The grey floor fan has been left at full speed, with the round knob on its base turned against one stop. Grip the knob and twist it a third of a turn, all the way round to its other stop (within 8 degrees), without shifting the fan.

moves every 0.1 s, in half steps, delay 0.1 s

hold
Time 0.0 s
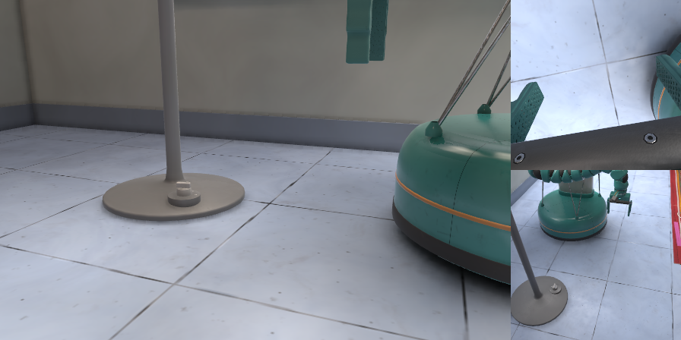C515 R530505373500600500538500593110e557447419

R500498500
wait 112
R486510512500502500460
R468524528499506502460e491520516
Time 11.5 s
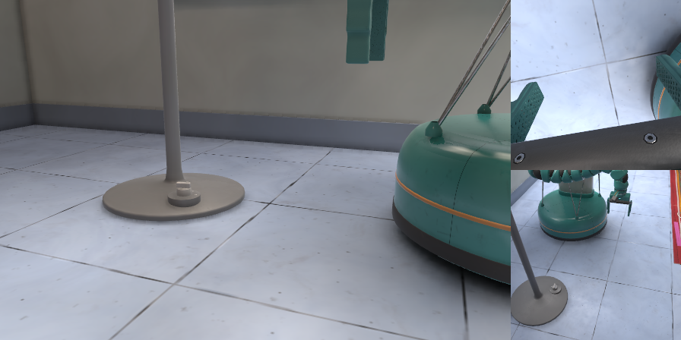C515 R529505373500600500538500593110e556448420

R449540549499508502460e487534529
R439550563499510502500e477538539
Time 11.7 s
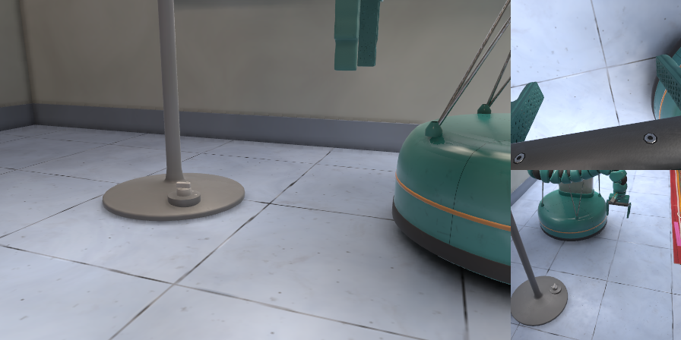C515 R525508377500600500540500591110e555451423

R431556575499512502460e477546539
R427554580499512502477e490560524
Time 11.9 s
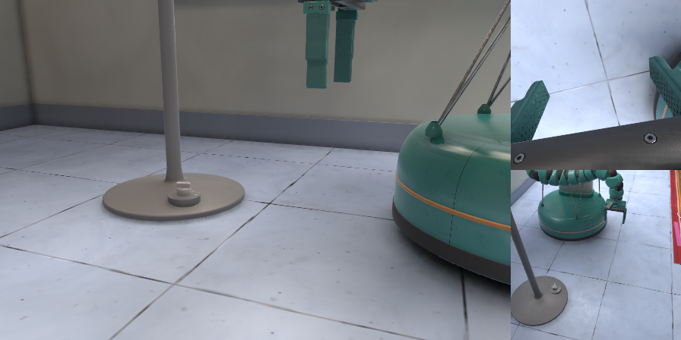C515 R518515384499600500544500590076e552456427

R431554587499512502500e492564520
R434554592501512503500e484554533
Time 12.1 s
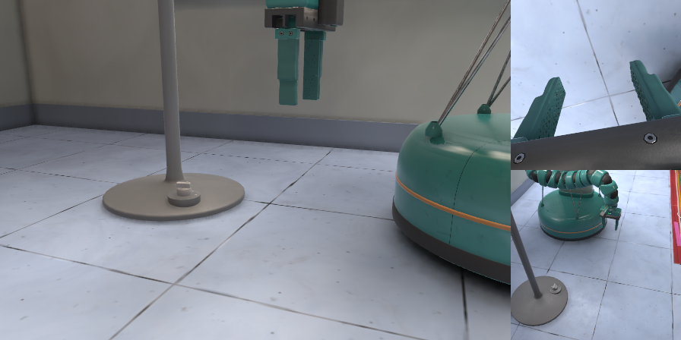C515 R510520393499600499548501588064e551463429

R437552596501512503500
R437546596501512503500
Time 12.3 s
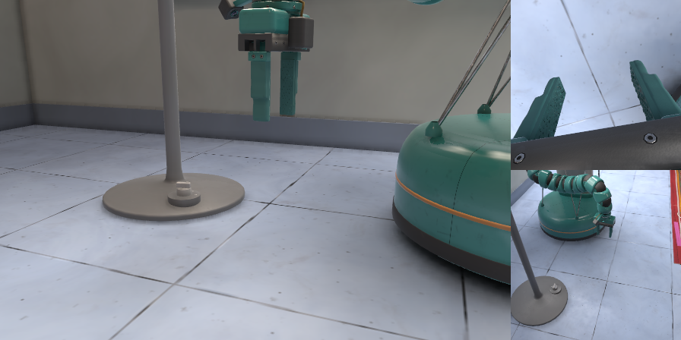C515 R505525401499600499551501586064e550466432

R441544595501512503500
R447540595499512502500e473528559
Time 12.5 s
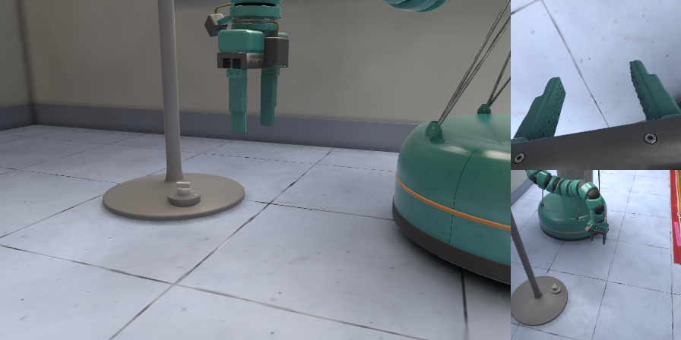C515 R496531414498600500556501583064e545471440

R448538599499512502500e472524564
R448536601499512502500e471524566
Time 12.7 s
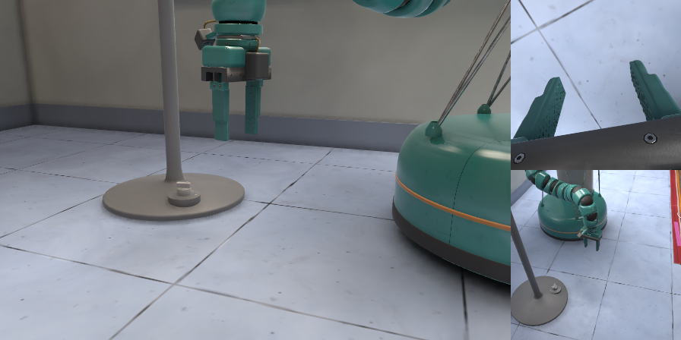C515 R492535421498600500559502581064e543473443

R446532605501512504500e465522566
R447530609501512504500e467520572
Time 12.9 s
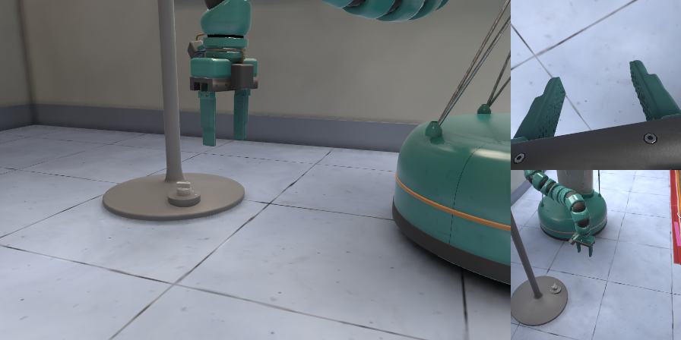C515 R485540435497600500563502577064e538477454

R451526610499512502500e466518575
R452526613499512502500e462512582
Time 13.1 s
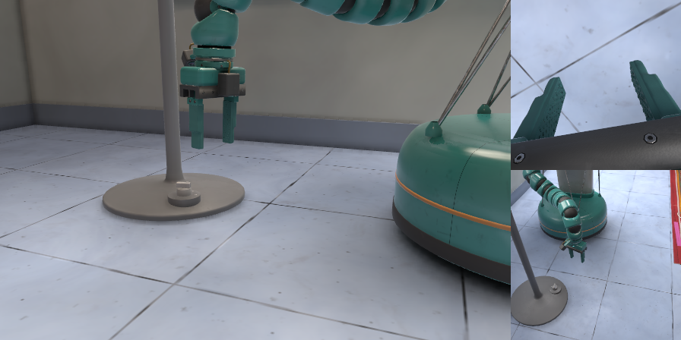C515 R479543447496600500567503575064e534478463

R456522601499512502500e465504579
R464516589499510502500
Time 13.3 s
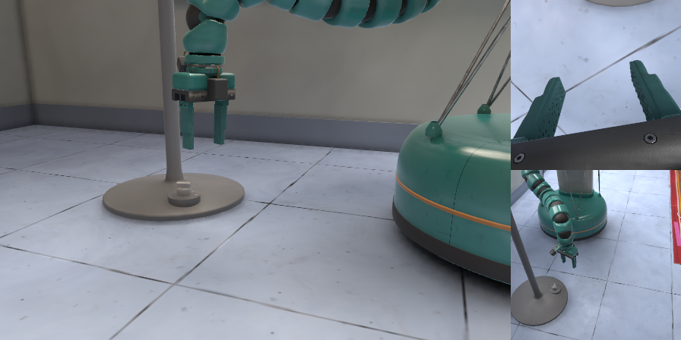C515 R475545456496600500569503572064e532479467

R472508569499508502500
R479502546
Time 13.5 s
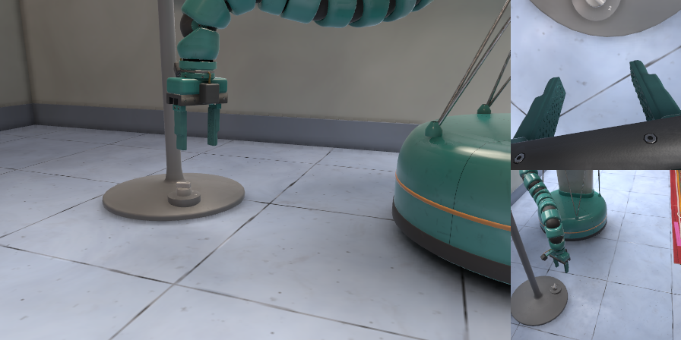C515 R470548468495600500572504569064e527478478

R490502524
R498502508
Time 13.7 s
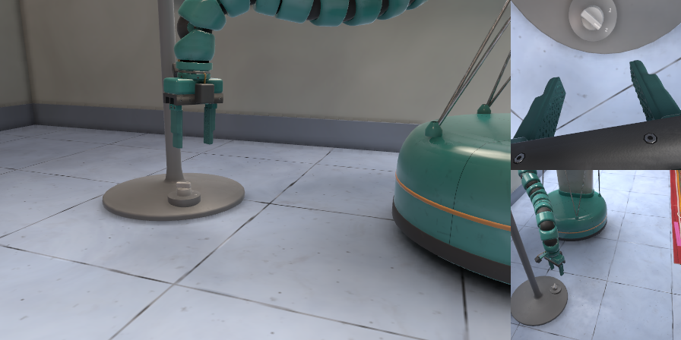C515 R468548473495600500573504568064e526478480

hold
R501498498500502500500
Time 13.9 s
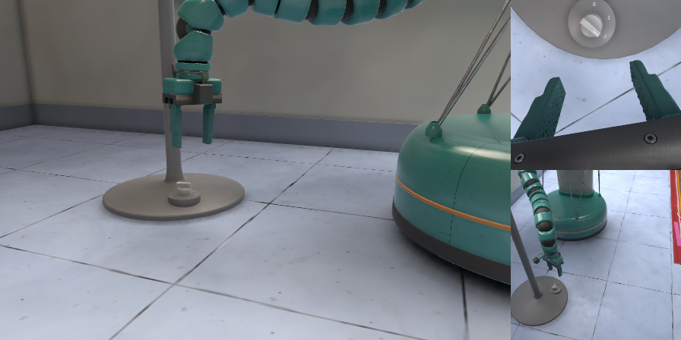C515 R468548473495600500573504568064e526478480

hold
hold
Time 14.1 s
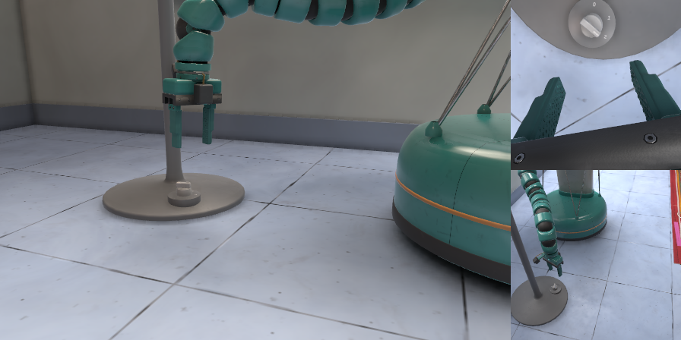C515 R468548473495600499573504568064e526478480

hold
hold
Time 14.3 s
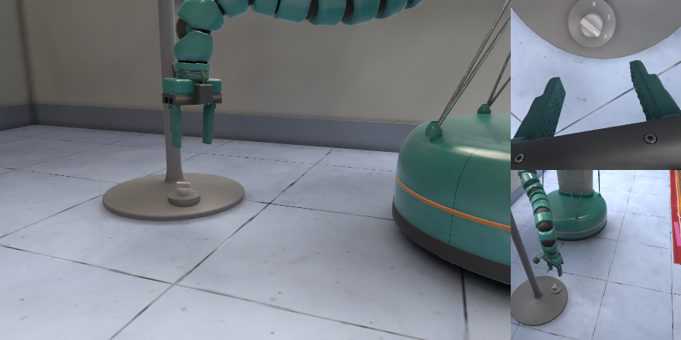C515 R468548473495600499574504568064e526478480

hold
hold
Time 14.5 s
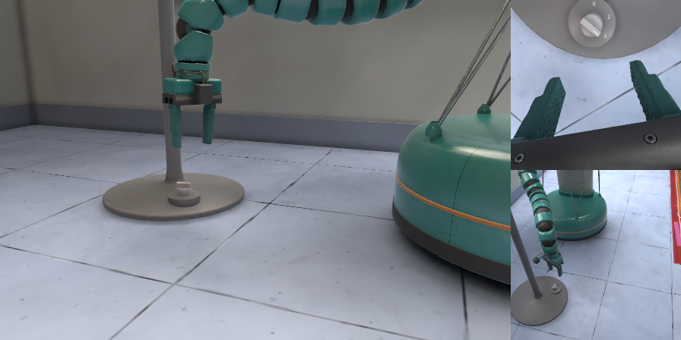C515 R468548473495600499574504568064e526478480

hold
hold
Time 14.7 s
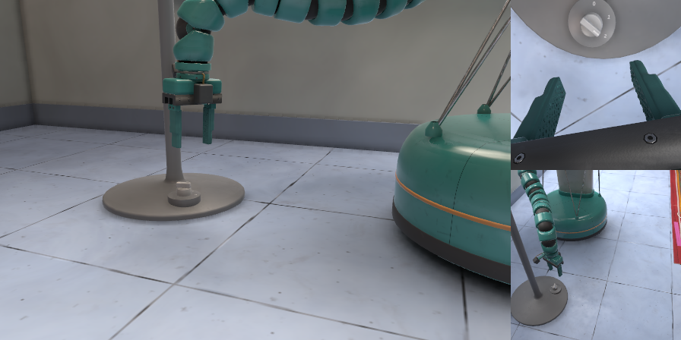C515 R468548473495600499574504568064e526478480

R501506498e501510498
R501522498e501526498
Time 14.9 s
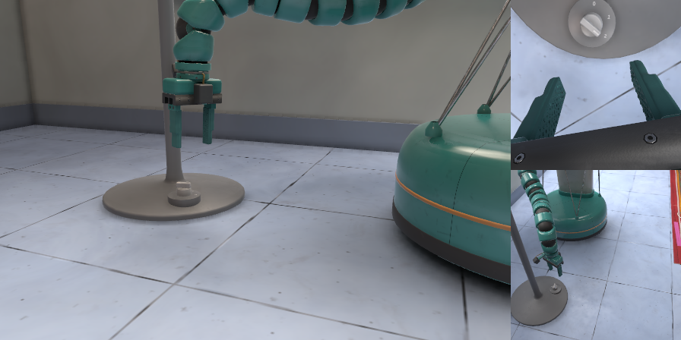C515 R468548473495600499574504568064e526478480

R500538500e502538501
R500544500e501542503
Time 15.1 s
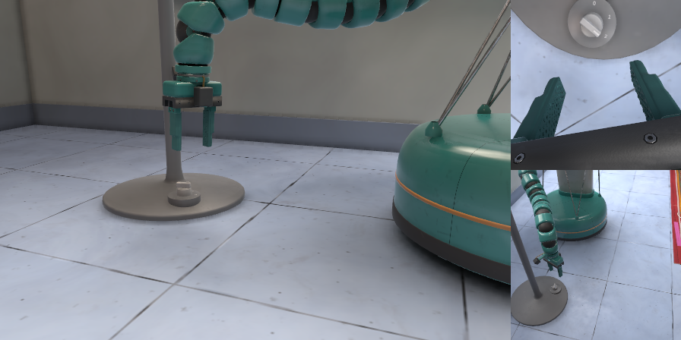C515 R468551472495600499574504568064e526481480

R500544500e502544501
R502536501e503542499
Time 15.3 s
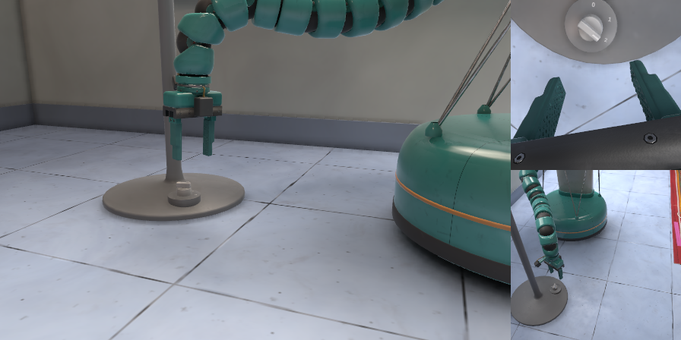C515 R468556472495600499574504568064e526485480

R500520500e503526499
Re500510500
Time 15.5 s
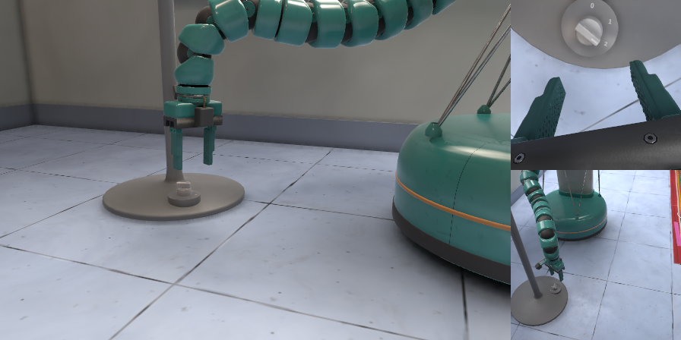C515 R468561472495600499574504568064e526491480

hold
hold
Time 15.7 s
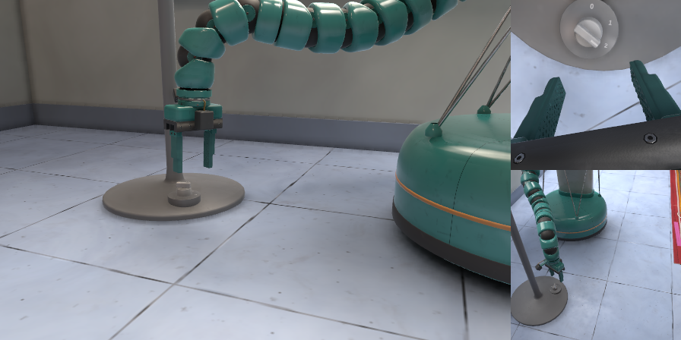C515 R468561472495600499574504568064e526491480

hold
hold
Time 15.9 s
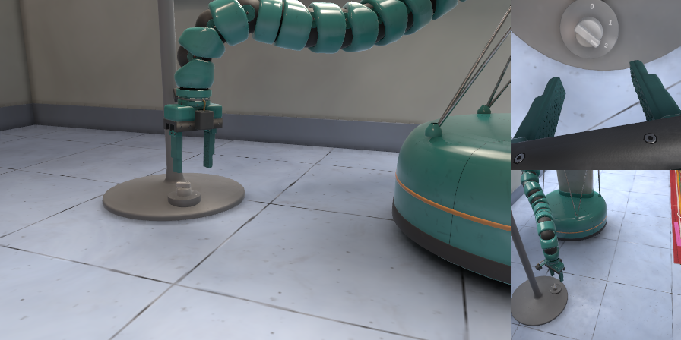C515 R468561472495600499574504568064e526491480

hold
hold
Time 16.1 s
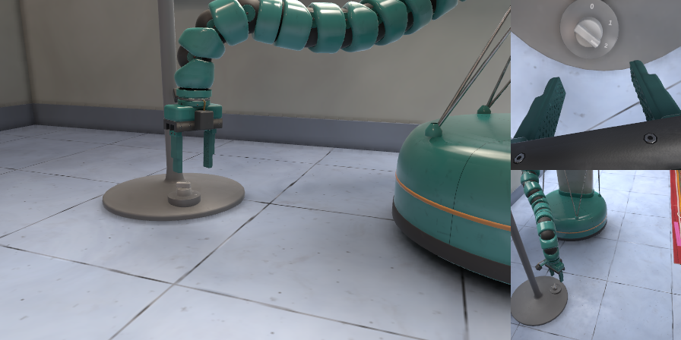C515 R468561472495600499574504568064e526491480

hold
hold
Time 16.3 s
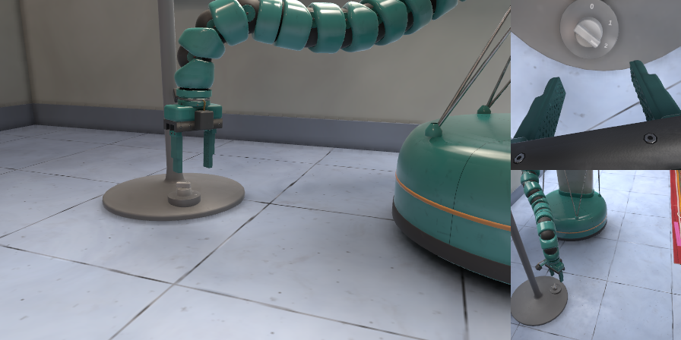C515 R468561472495600499574504568064e526491480

hold
hold
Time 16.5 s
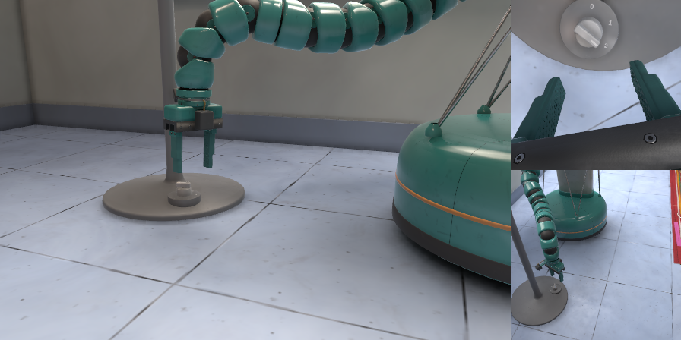C515 R468561472495600499574504568064e526491480

hold
R493504508
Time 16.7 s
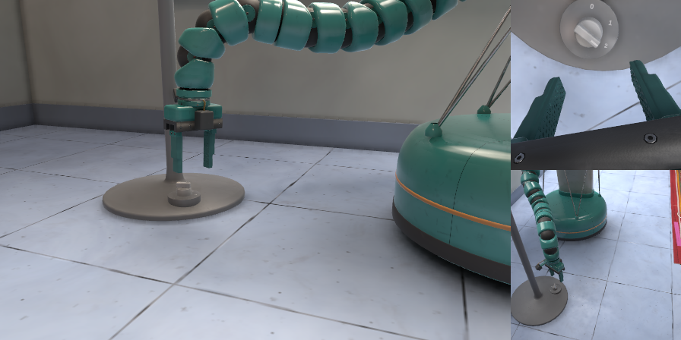C515 R468561472495600499574504568064e526491480

R485512516
R479524521
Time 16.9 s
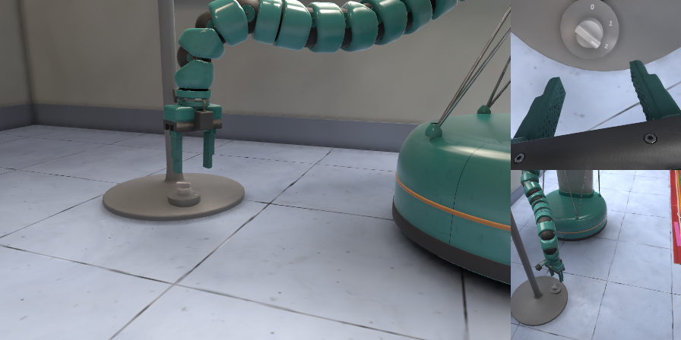C515 R467562473495600500574504568064e524490482

R477532520
R481544513499498502500
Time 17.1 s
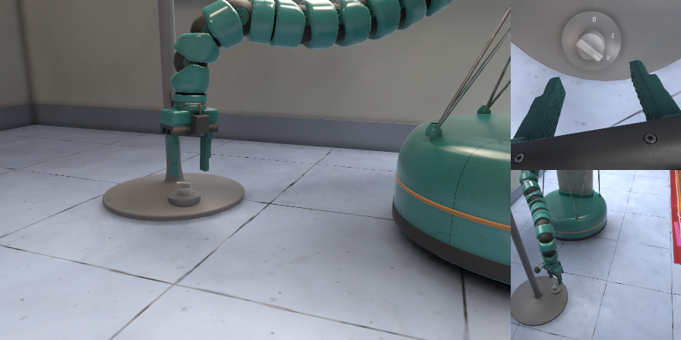C515 R465565476495600500574504568064e520488485

R484544510
R492536504
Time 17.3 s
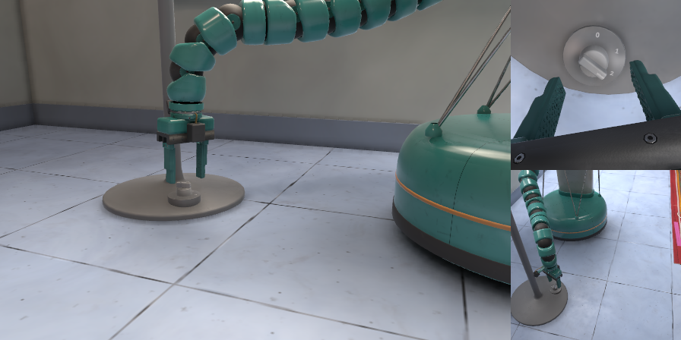C515 R463571477495600500573504568064e516485487

R496522501
hold
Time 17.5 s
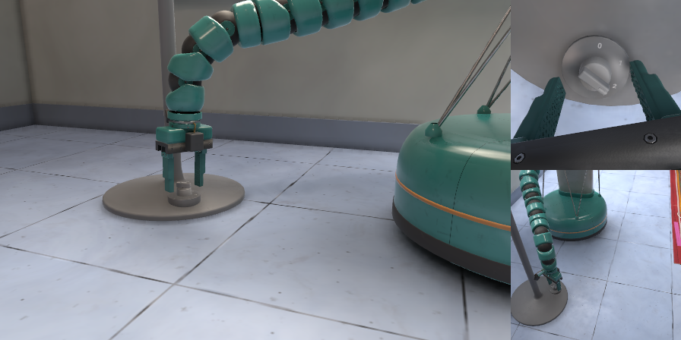C515 R462574478495600499573504568064e515485486

R501502498
hold
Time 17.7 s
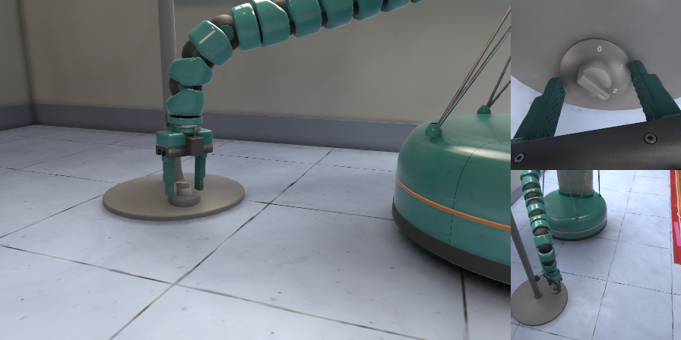C515 R462575478495600499573504568064e515486486

R500500500
hold
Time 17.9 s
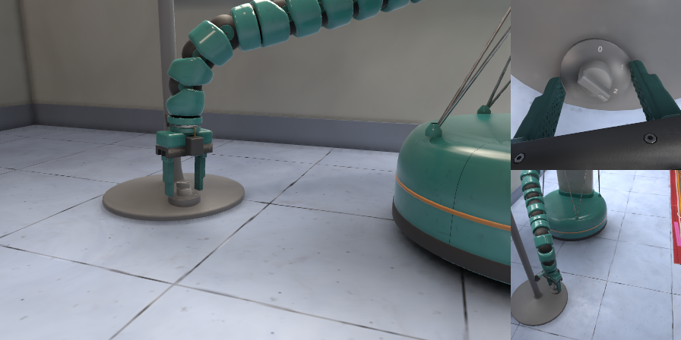C515 R462575478495600499573504568064e515486486

hold
R500498500500502500460
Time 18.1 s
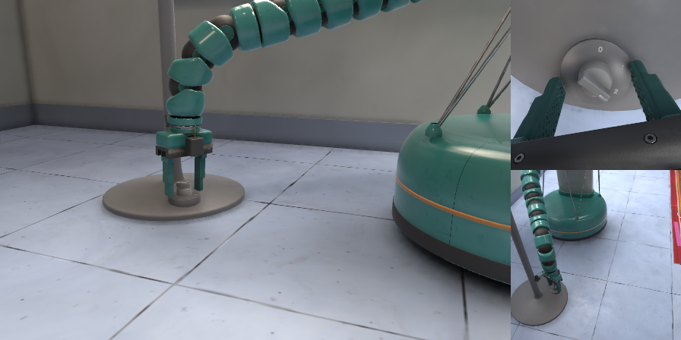C515 R462575478495600499573504568064e515486486

R500498500500502500460
R500498500500500500460
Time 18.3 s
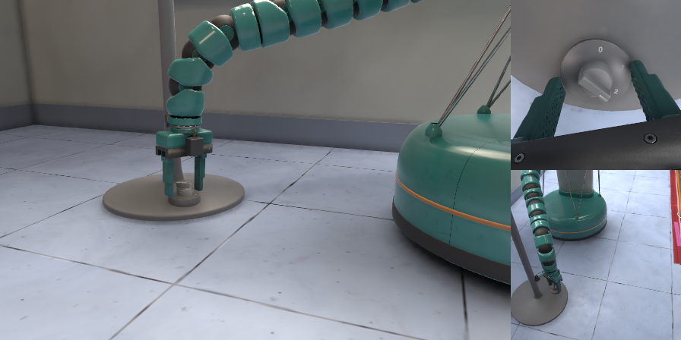C515 R462575478495600499573504568064e515486486

hold
hold
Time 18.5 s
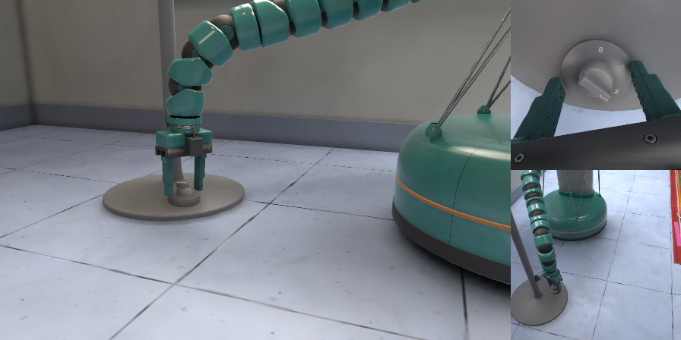C515 R462575478495600499574504568059e515486486

R503498499502500501460
R501498498502500501469
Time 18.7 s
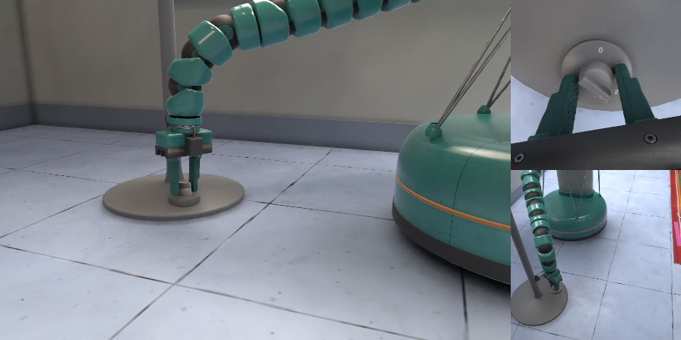C515 R462575478495600499573504568031e515486486

R501498498500500500500
hold
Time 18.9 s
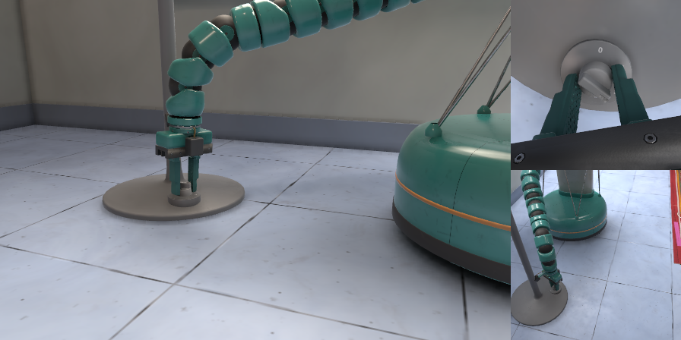C515 R462575478495600500573504568031e515486485

R501498498500488500500
R501498498502468501500
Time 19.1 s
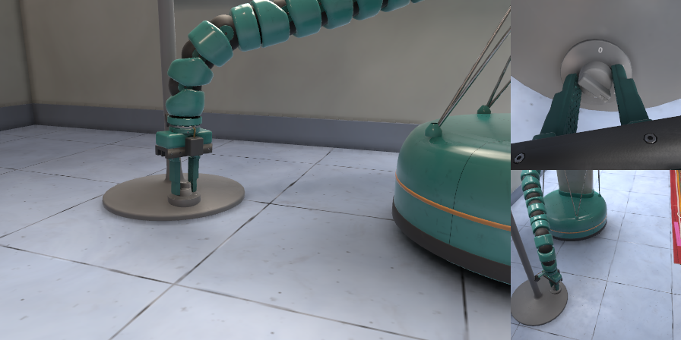C515 R462575478495600500573504569031e514485485

R501498498502444501500
R500498500504420499500
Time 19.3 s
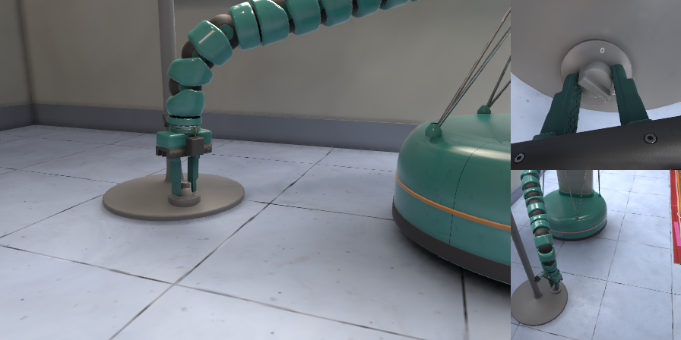C515 R462575478494600500562504579031e514483486

R500498500506404500500
R501498498506396500500
